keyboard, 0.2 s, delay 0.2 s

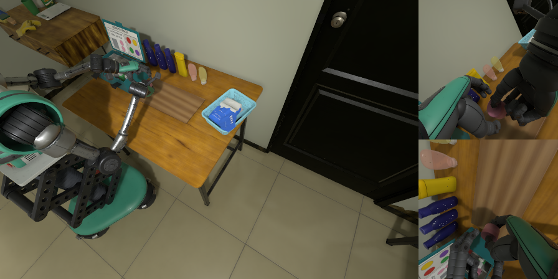R -391 677 780, -49 7 87, 28 96 8, 27, tips 20 60 114, 24 103 124, 7 101 125, -10 40 66, -22 39 59. L -391 679 783, 28 96 9, -82 28 -49, 57, tips 15 -11 124, 24 -83 126, 7 -83 125, -10 -40 66, -21 -39 60. Base. Camera 1528, -6 86 51, 100 7 0

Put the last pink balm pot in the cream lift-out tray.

R> x15 L> d2 f5
